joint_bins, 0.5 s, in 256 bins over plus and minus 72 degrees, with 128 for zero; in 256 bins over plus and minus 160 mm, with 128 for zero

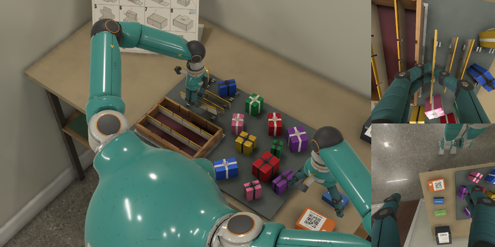R joints 91 89 -60 133 113 -93 -22, 301 -251 279, 0 0 -100, 0 100 0, 126, tips 0 -75 146, 12 74 147, -12 74 147. L joints 99 73 -112 97 -78 58 46, 463 341 84, 1 1 -100, 99 16 1, 0, tips 0 7 145, 12 -7 146, -12 -7 146. Torso joints 486. Base. Camera -485 -653 1620, 42 48 -77, 70 -72 -6

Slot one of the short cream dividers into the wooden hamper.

128 128 128 128 128 128 128 255 128 128 128 128 128 128 128 128 128 137 147 119 148 126 125 198 0 128 128 128 128 128 128 128 128 128 128 128 128 128
